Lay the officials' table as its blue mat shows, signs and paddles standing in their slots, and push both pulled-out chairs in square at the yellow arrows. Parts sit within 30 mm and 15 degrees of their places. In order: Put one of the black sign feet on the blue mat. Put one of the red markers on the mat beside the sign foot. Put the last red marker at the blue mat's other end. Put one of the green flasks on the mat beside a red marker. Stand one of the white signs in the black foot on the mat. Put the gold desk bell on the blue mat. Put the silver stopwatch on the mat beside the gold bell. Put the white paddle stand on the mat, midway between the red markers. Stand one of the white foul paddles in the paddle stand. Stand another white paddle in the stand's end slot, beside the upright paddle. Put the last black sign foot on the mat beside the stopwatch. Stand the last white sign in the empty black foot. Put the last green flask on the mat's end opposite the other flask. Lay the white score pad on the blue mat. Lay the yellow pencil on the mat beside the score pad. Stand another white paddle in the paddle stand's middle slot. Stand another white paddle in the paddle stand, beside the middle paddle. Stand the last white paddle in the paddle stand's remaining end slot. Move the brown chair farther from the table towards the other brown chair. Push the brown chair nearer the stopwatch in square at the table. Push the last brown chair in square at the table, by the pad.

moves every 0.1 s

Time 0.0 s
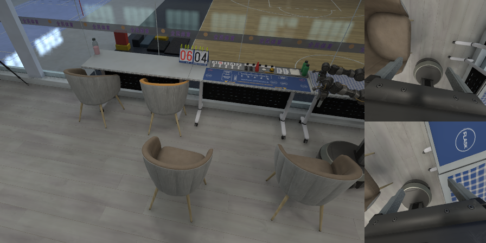C543 R852859770500600500533500595110e924809740 L797833660500600500533500594110e865796631

hold
L499500499
L496502495500500502500
L491504488499499506500
L485506479498499511500
L479507471498500515500
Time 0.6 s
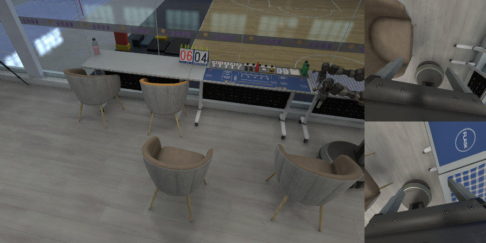C543 R852859770500600500533500595110e923809740 L793834656493600499532504595110e865797627

L476509465498501518500
L475508462497503521500
L478507462497506523500
L484506464497511523500
L492507467499514522500
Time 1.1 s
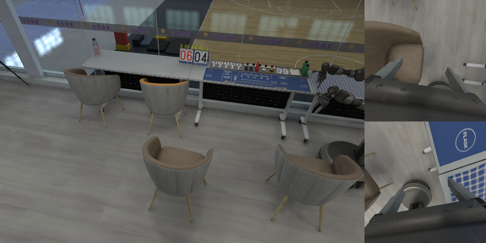C543 R852859770500600500533500595110e923809740 L782838639459591496535520592110e868804602

L499508467502515521500e521503424
L508509466506515518500e525497420
L518507469509517515500e527490419
L529505476510520511500e527483423
L539504484510522507500e526475427
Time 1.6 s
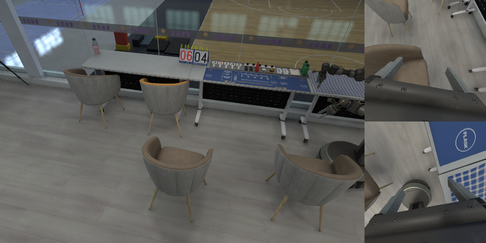C543 R852859770500600500533500595110e923809740 L788842624437575518553524582110e879801564

L548503490510522503500e523470434
L555502494510522499500e519466441
L558501496510521496500e516466449
L558500497509520494500e512466458
L554500498508517493500e509469466
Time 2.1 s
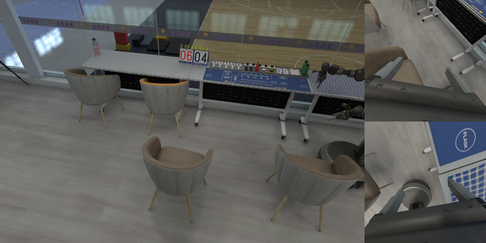C543 R852859770500600500533500595110e923809740 L813843621450571550578511561110e888786537

L546498498506514493500e505473474
L536498498505510493500e503479482
L523498499503507495500
L511499499
hold
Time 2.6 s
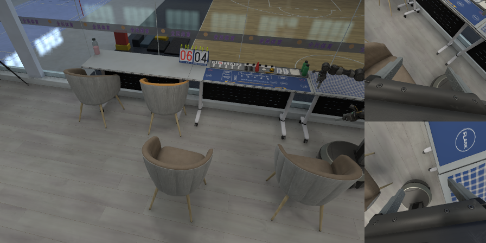C543 R852859770500600500533500595110e923809740 L829842620466571562587500548110e890777528

hold
L499500501
hold
hold
R500500504502501501500
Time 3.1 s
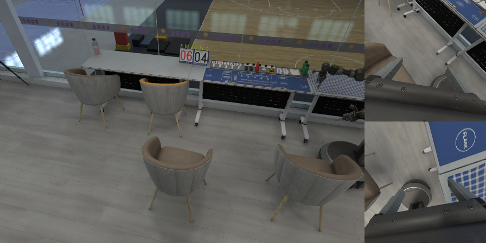C543 R852859770500600500533500595110e923809740 L829842620466571562587500548110e890777529

R501501512505503504500
R501502522510505507500
R501502530514506511500
R500500535517507515500
R500497536517506520500e542506524
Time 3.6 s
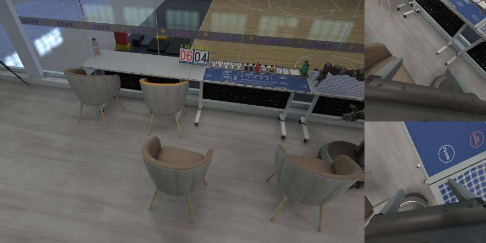C543 R852859781487598518541489591110e932811745 L829842620466571562587500548110e890777529

R498492532517503524500e549504529
R497486524515498528500e555499535
R496479514513491529500e556493540
R498473505510483526500e555485546
R502471495508475521500e550477550
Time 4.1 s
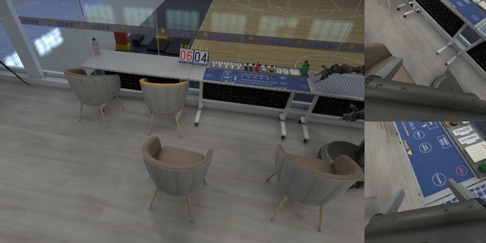C543 R851850791443574535538485591110e957809763 L829842620466571562587500548110e890777529

R507474485505470515500e544470552
R515480475502468510500e539464551
R525486467499468505500e534461547
R533491462496469501500e530460542
R540496460494472498500e525461537
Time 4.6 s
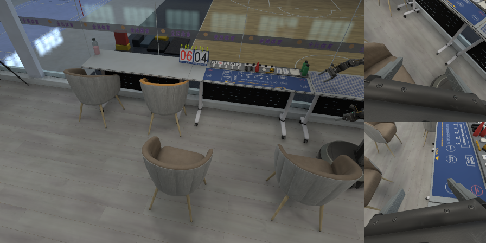C543 R859842779425565505494486599110e976792786 L829842620466571562587500548110e890777529

R542499463493476495500e520463532
R541500469493479494500e515467526
R536500476493484494500e510473520
R528500483495489495500
R517500490497493497500
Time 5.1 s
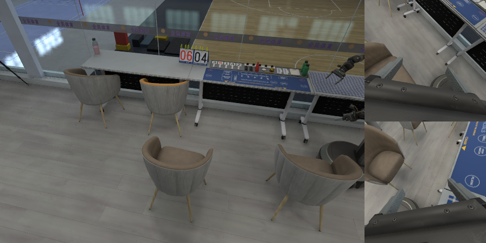C543 R878842765434570474463499593110e983778797 L829842620466571562587500548110e890777529

hold
hold
hold
hold
hold
B502500500
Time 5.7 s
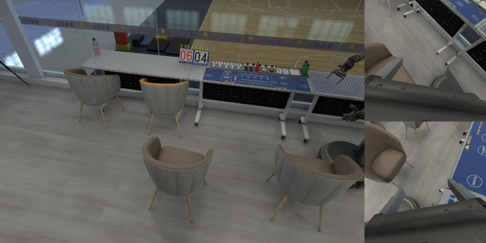C543 R879842764435571473461500592110e984777798 L829842620466571562587500548110e890777529

B507500501
B515500503
B522500504
B530500506
B537500507
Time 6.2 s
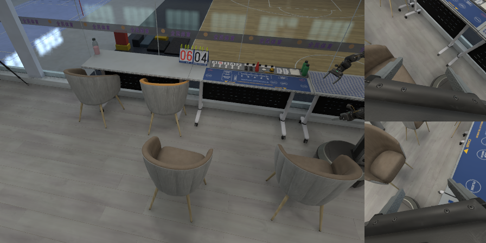C543 R870842766435570472460499592110e974777801 L822842621465571561587500549110e883777531

B543500508
B549500509
B555501511
B560501512
R498501500 B564501511
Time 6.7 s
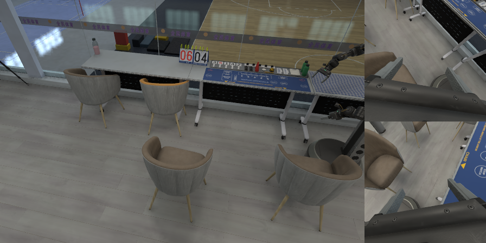C543 R841842771436570470457499590110e943777810 L798842625463571560585500553110e863777536

B567501510
B571501512
B573501513
B575501513
B575501513
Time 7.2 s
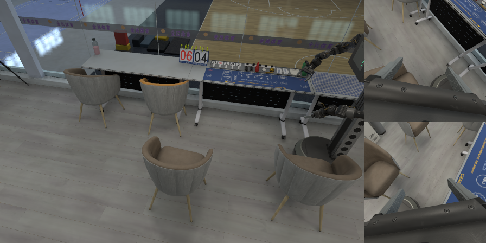C543 R800842777437570467453500588110e901777821 L764842629460571558583500556110e833777544

B574501513
B575501513
B571501512
B570501512
B566501512
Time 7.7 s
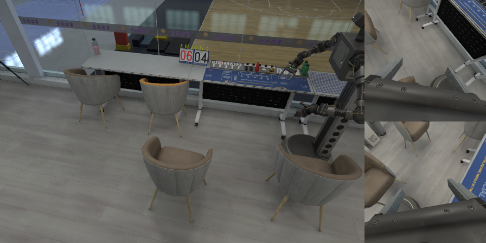C543 R762842781439571464449500586110e857777830 L732842631458571557580500560110e802777550

B562501511
B558501510
B552500508
B547500507
B540500508
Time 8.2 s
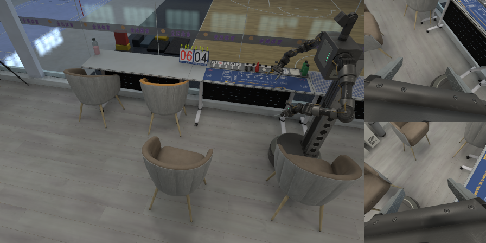C543 R728842783440571462446500584110e823777835 L703842633456571555578500563110e777777553

R502499500500500500500 B534500508
B527500505
B519500504
B511500503
B505500501
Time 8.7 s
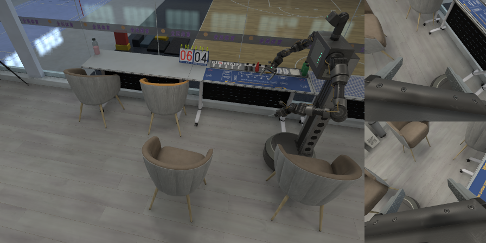C543 R711842784441571461444500583110e807777837 L689842632455571554577500564110e767777554

B503500496
B506500490
B510500483
B515500476
B519500469
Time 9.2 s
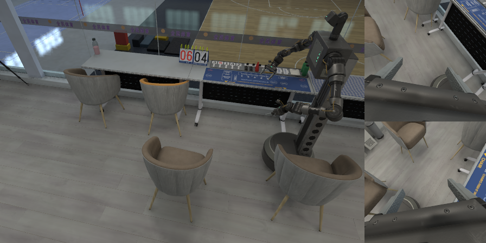C543 R712842788440571463448500585110e810777838 L684842638457571556579500561110e757777557

B523499463
R501500501 L500500501 B527499456
R501500501 B531499451
B535498446
B538498439
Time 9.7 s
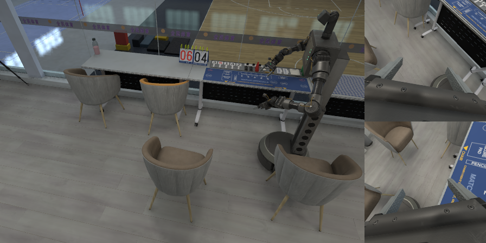C543 R714842805434571474462500593110e819777838 L662842662466571562588500547110e721777570

R499501501 B541498435
L499500502 B543497433
R501500501 B546497427
B548496424
B551496420
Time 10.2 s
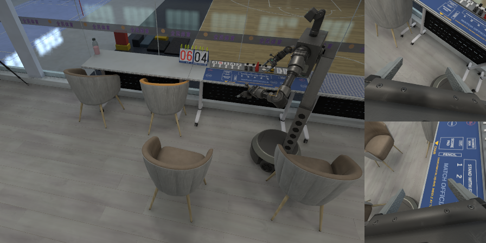C543 R723842831430571491487500599110e833777836 L636842706484571569597500523110e670777602

L500500501 B553496417
B554496417
L501500501500501500500 B555495414
B555495414
R502500500 B556495414
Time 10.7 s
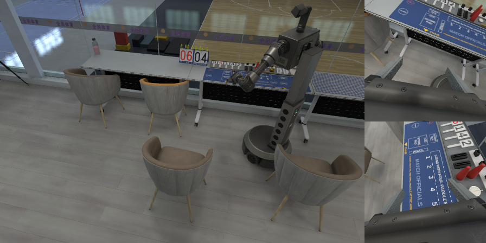C543 R741842856430571511515500599110e849776829 L622842760504571571600500494110e622777657

B556495414
B555495413
B554495416
B554495417
L501499500 B552496420
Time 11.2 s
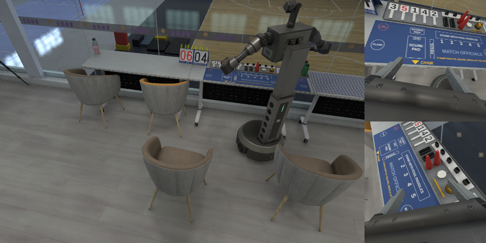C543 R771842879438571534548500588110e862776817 L626842829528571565592500460110e592777725

B550496422
B548496425
B546496428
B544496432
B541497437
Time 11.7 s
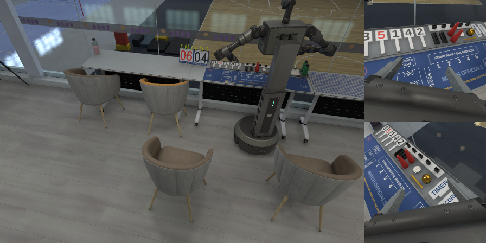C543 R799842888450571550570500571110e870776804 L646842880545571555577500437110e584777789

B538497442
R500500500 B534497448
L499499498 B531498452
B528498460
L499500499500499500500 B523498467
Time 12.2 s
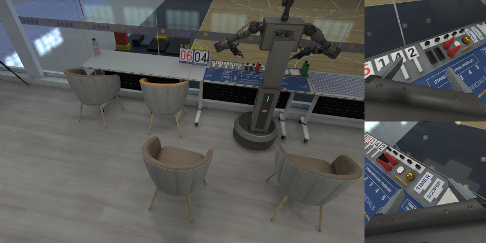C543 R820842890461571559583500556110e873777794 L668842912554571545564500423110e590777835

R499499499 B519499472
B515499479
R499499499 L499499498 B511499484
R499500500 B507499489
hold
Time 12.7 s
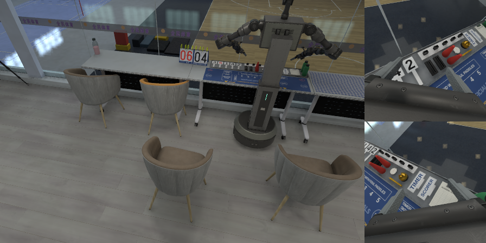C543 R828842891465571561587500550110e873777791 L678842923557571541558500419110e595777852

hold
R499499499
hold
hold
hold
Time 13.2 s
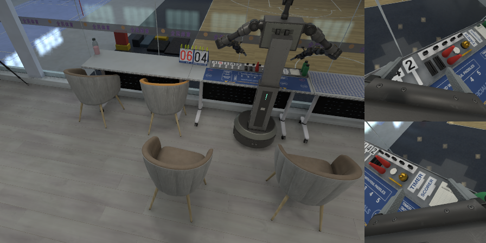C543 R827842890465571562587500549110e873777790 L678842923558571541558500419110e595777852

hold
hold
hold
L503500499499496501500 B500500500
L507501497497491503460
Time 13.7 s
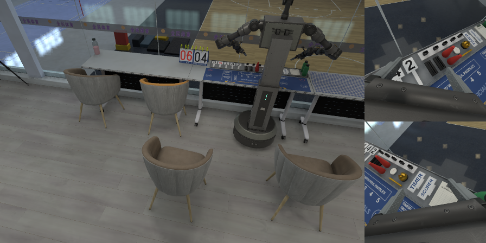C543 R828842890465571562587500549110e873777790 L679842923557571541559500419110e595777853

L512501495495486505460
L515501494494483506460
L516501493493482507460
L516502493493481506460
L516505493492481506469
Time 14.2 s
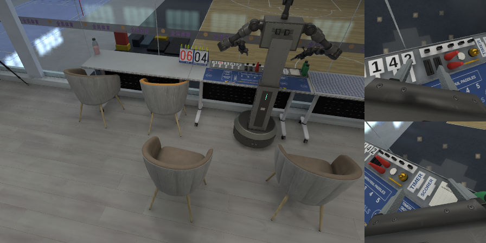C543 R828842890465571562587500549110e873777790 L686843921537580547579499439057e603786855

L516509493492481505500
L516520493492481505500
L516533492492481504500
L515548492492482504500e534526494
L512554492493485503500e526519495
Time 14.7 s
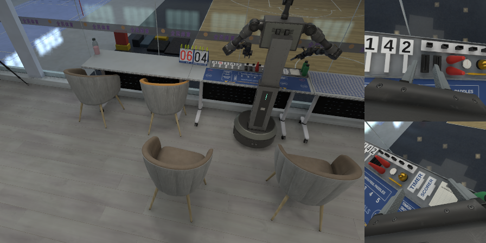C543 R828842890465571562587500549110e873777790 L693855917516588544594499467040e619799858

L509550493494488503500e519512499
L506537495496491502500
L504521498
L501510499499498500500
hold
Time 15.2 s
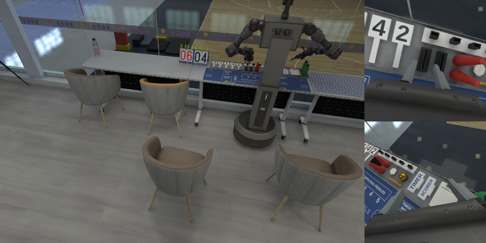C543 R828842890465571562587500549110e873777790 L696871915508591540598500480040e626803858

hold
hold
hold
L502505508500501500500
L504513514500502500500
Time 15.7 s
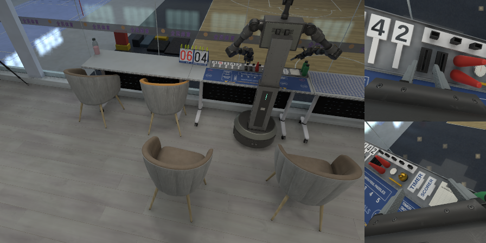C543 R828842890465571562587500549110e873777790 L697872917508591540598500479040e627803858

L504527513
L501536506
L500533501
L500523500501500499460
L500512500
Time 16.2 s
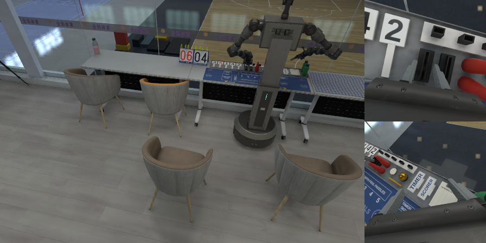C543 R828842890465571562587500549110e873777790 L697886919509591540598500478035e631805861

L500506500
L500502500
hold
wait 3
L500499500
L500491500
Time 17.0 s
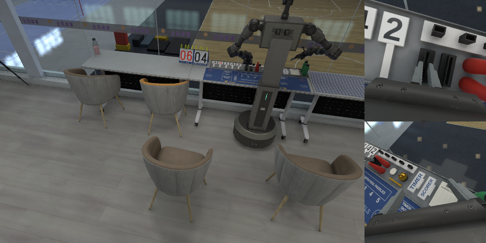C543 R828842890465571562587500549110e873777790 L697887919509591540598500478013e632805861

L500481500
L499475500
L499475500e492496501
L500483500e495498502
L501492500e498499501
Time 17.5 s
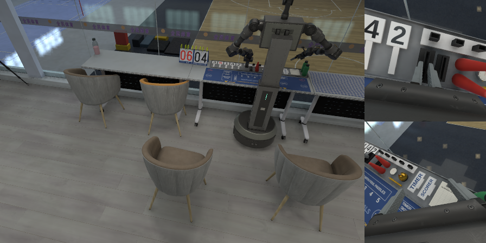C543 R828842890465571562587500549110e873777790 L697877919509591540598500478013e628803861

L500498500
hold
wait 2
L496500500500505501500
L493500500500510502500
L488500500500515503500
